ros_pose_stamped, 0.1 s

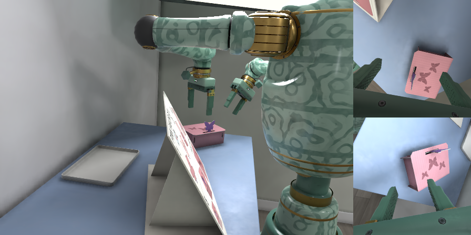R 453 -31 138, -2 58 -81, -2 81 58, 56. L 393 180 173, -2 -1 -100, 100 1 -2, 110. Base. Camera -517 836 467, 82 -50 -29, -51 -86 5
right_pose: {position: {x: 0.4526, y: -0.0311, z: 0.1381}, orientation: {x: 0.012, y: -0.952, z: -0.307, w: 0.005}}
right_gripper: {position: 0.0563}
left_pose: {position: {x: 0.3932, y: 0.1804, z: 0.1732}, orientation: {x: -0.705, y: -0.709, z: 0.008, w: 0.003}}
left_gripper: {position: 0.1096}
base: {forward: 0.0000, left: 0.0000, turn_left: 0.000}

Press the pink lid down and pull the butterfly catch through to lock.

right_pose: {position: {x: 0.4493, y: -0.0458, z: 0.1481}, orientation: {x: 0.014, y: -0.952, z: -0.306, w: 0.007}}
right_gripper: {position: 0.0816}
left_pose: {position: {x: 0.3890, y: 0.1965, z: 0.1792}, orientation: {x: -0.705, y: -0.709, z: 0.008, w: 0.007}}
left_gripper: {position: 0.1100}
